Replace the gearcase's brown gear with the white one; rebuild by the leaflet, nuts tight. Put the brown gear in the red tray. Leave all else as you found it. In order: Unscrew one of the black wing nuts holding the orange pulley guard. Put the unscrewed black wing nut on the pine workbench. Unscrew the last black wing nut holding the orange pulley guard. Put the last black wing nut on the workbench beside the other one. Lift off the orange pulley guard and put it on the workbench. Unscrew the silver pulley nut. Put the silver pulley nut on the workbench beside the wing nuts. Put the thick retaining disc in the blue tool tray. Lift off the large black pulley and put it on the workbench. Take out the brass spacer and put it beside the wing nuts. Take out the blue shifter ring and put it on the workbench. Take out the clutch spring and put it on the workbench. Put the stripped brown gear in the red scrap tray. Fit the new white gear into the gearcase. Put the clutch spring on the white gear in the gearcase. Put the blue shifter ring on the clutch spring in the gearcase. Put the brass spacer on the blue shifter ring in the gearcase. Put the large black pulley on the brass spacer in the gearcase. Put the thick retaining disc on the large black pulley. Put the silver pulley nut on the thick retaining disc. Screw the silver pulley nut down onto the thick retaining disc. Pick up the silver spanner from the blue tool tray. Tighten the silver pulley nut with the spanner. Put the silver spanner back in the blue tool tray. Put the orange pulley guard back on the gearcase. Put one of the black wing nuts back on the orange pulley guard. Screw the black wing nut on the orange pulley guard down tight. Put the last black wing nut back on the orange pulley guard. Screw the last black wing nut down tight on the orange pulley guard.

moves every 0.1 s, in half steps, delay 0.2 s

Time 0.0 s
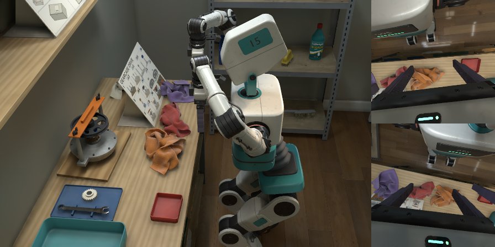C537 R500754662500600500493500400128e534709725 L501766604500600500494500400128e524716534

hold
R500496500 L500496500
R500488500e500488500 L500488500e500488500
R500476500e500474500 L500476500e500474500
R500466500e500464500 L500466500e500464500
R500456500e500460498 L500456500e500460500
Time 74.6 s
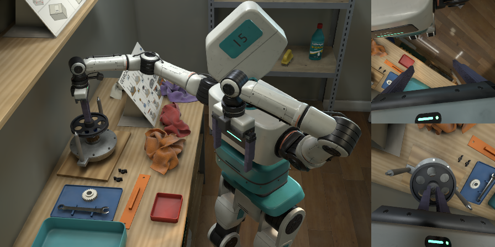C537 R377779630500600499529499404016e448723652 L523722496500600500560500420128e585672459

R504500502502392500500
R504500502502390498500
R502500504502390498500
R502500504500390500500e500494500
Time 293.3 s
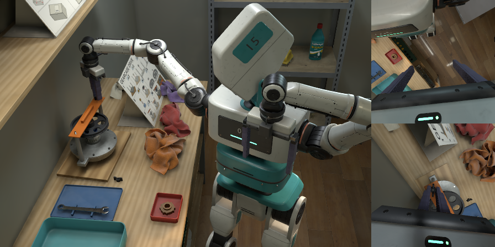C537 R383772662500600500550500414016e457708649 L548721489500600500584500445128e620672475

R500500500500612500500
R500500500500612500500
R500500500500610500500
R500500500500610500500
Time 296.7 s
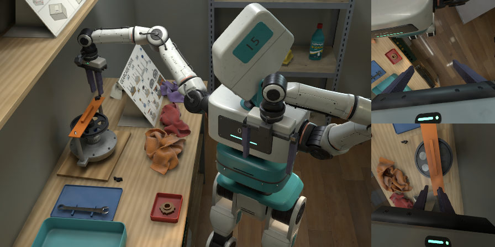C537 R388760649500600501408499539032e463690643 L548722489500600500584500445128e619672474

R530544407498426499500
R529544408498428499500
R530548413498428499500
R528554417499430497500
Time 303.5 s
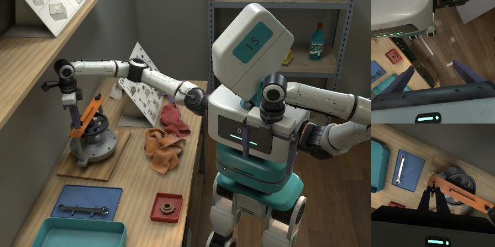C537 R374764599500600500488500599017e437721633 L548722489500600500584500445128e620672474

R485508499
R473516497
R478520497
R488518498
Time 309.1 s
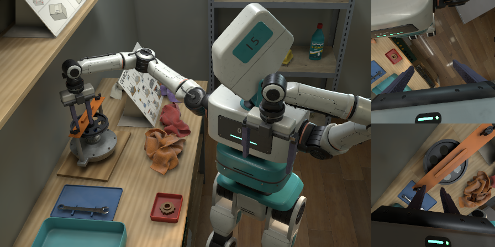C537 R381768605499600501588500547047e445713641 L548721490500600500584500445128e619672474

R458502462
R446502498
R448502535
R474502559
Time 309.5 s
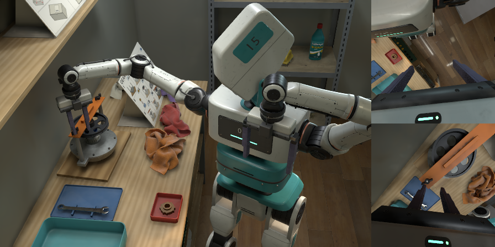C537 R375768597501600500588499548046e437720634 L548722489500600500584500445128e620672474

R504500563
R535498539
R553498512
R542498502
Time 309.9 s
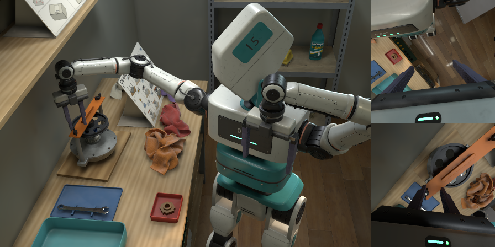C537 R374769608500600500588500548047e442715638 L548722489500600500584500445128e620672474

R517500499
R503502499
hold
R502500494
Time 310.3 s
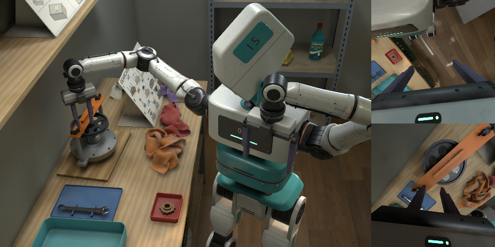C537 R380768608500600500588500548047e446712642 L548722489500600500584500445128e620672474

R513500468
R522498446500498500500
R517488457498486499500
R501476484500476500500
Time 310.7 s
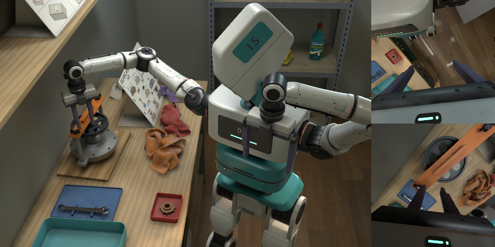C537 R382768602500600500588500548047e445713641 L548721489500600500584500445128e620672474

R470480496500470500500
R444490496500470500500
R441498493500470500500e453538452
R453504495500472500500e462532457
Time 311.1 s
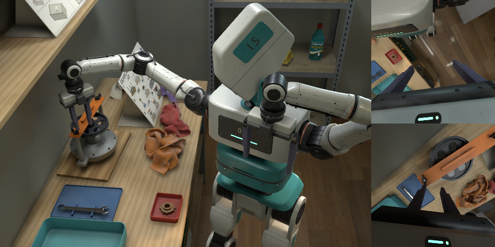C537 R377764600500600500576500565047e439717636 L548721489500600500584500445128e620672474

R475516498500484500500e482510479
R491528501
R497532501
R498530499499500502460
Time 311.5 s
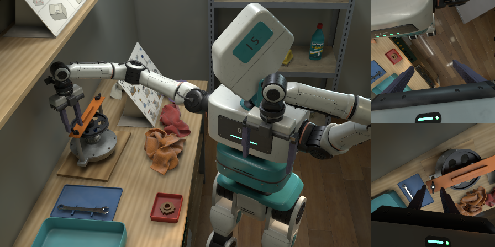C537 R370768599501600500567500575047e435720631 L548722489500600500584500445128e620672474

R500520500500500500460
R500506500500500500460
hold
hold
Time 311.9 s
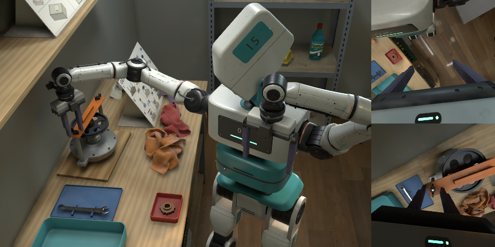C537 R370772599500600500567500575047e436719632 L548722489500600500584500445128e620672474

R500500500500500500475
hold
hold
R500500500500508500500
R500500500500546500500
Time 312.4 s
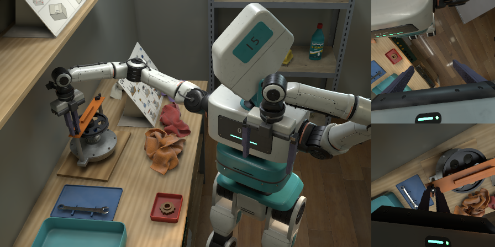C537 R370772599500600500567500575016e436719632 L548722489500600500584500445128e620672474

R500500500500590500500
R500500500500608500500
R500500500500612500500
R500500500500612500500
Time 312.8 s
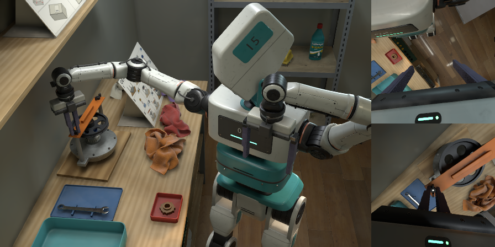C537 R370772599500600500593500537016e436719632 L548722489500600500584500445128e620672474

R500500500500612500500
R500500500500612500500
R500500500500612500500
R500500500500612500500
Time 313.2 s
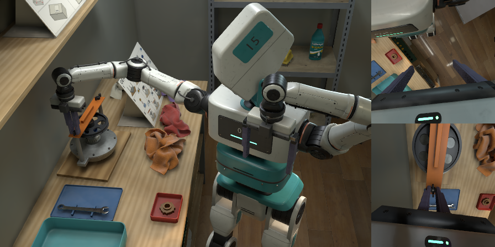C537 R370772599500600500589500455016e436719632 L548722489500600500584500445128e620672474

R500500500500612500500
R500500500500612500500
R500500500500612500500
R500500500500612500500
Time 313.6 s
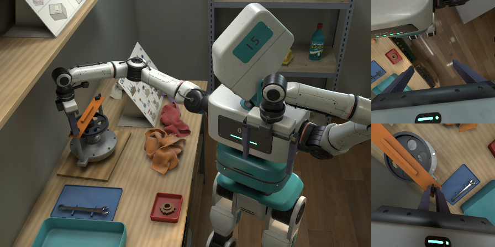C537 R370772599500600500524500403016e436718632 L548722489500600500584500445128e620672474

R500500500500614500500
R500500500500614500500
R500500500500612500500e506490502
R500500500500614500500
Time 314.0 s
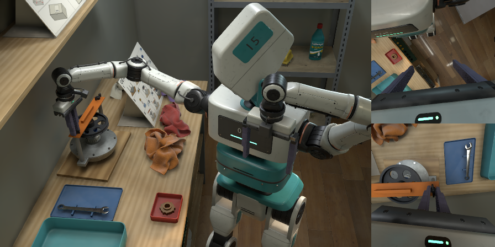C537 R370772599500600500443500418016e436718632 L548721489500600500584500445128e620672474

R500500500500616500500
R500500500500618500500
R500500500500622500500
R500500500500624500500
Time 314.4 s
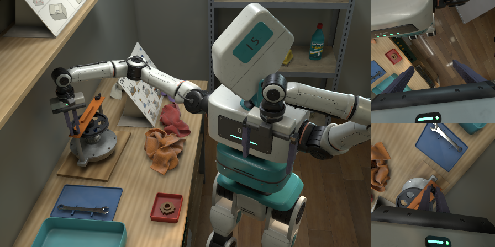C537 R370772599500600500401500485016e436717632 L548721489500600500584500445128e620672474

R500500500500616500500
R500500500500580500500
hold
R500500500500522500500
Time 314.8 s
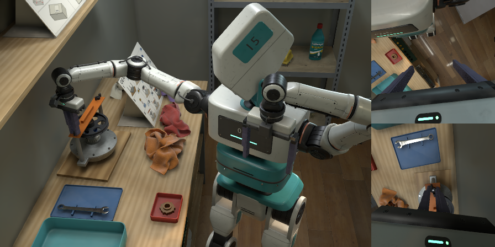C537 R370772599500600500417500556016e436717632 L548721489500600500584500445128e620672474

hold
R500500500500518500531
hold
hold
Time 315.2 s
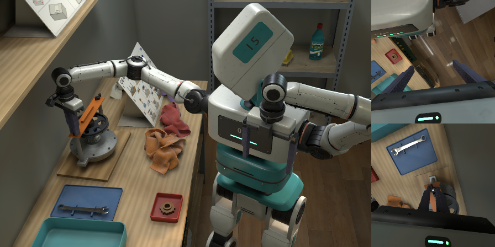C537 R370772599500600500420500560016e436717632 L548721489500600500584500445128e620672474

hold
hold
hold
R500496500
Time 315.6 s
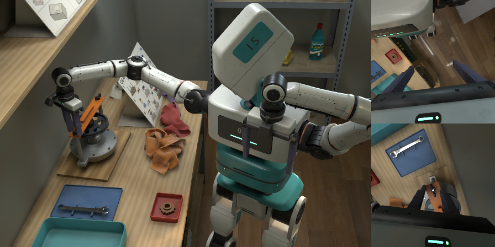C537 R370772599500600500424500565047e436717632 L548722489500600500584500445128e620672474

R500478500e503492499
R502458501500500500540e500480494
R511442504500496500540e508458496
R524436504500490500540e523444506
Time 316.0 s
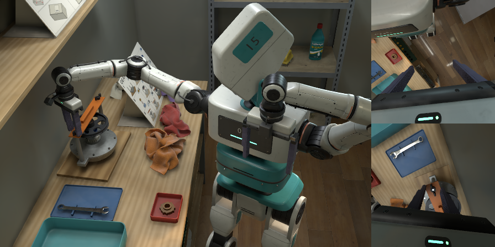C537 R370769599500600500425500566047e436714631 L548721489500600500584500445128e620672474

R545444505499480502539e538444524
R566460510500472500500e557446538
R580470514499470497500e567452544
R582476513499470497500e564466541
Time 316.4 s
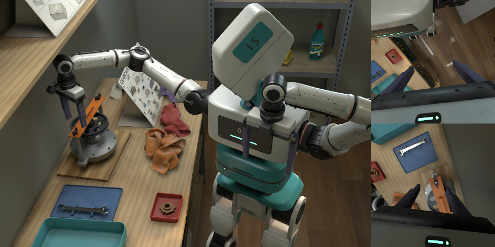C537 R378757600499600500418499557087e445702636 L548721489500600500584500445128e620672474

R566482510501474498500
R544488507501482498500
R520494503
R506500502499498497500
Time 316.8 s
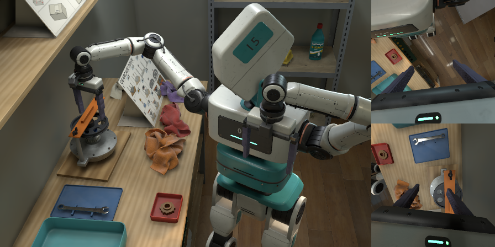C537 R393752602499600500408499539090e456697643 L548722489500600500584500445128e620672475

hold
hold
hold
hold
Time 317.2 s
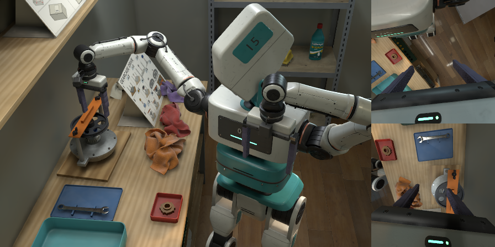C537 R395751603500600500407500537090e456697643 L548722489500600500584500445128e620672475

hold
hold
hold
hold
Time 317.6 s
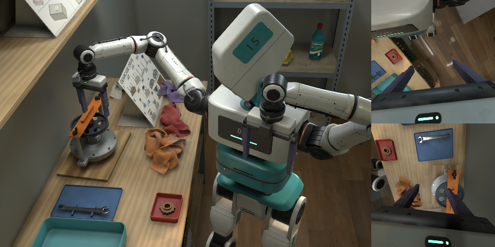C537 R395751603500600500407500537090e456697643 L548722489500600500584500445128e620672475

hold
hold
hold
hold
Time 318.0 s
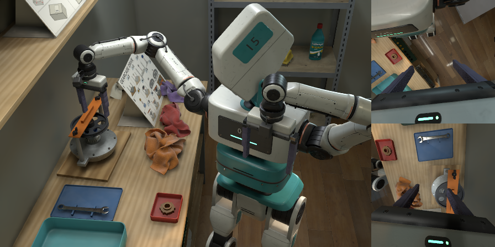C537 R395751603500600500407500537090e456697643 L548722489500600500584500445128e620672475

done
